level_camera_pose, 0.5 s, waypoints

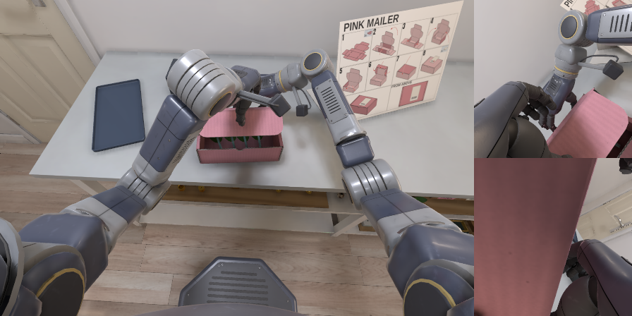R 34 502 510, -26 92 30, -97 -24 -9, 66, tips 15 6 124, 21 87 126, 4 87 125, -13 88 121, -28 90 109. L 25 368 374, 8 97 21, -36 23 -91, 66, tips 15 -6 125, 21 -88 126, 4 -87 126, -13 -87 122, -26 -86 110. Base. Camera 564, 0 85 53, 100 0 0
R509626378474592530403476491066t500500500i500500500m500500500r500500500l500500500 L506592343508597521464523409066t500500500i500500500m500500500r500500500l500500500 B500500500

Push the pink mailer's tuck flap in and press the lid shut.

Ri500501499l500499500 L506601344506598516464518408066i500499500l499496499
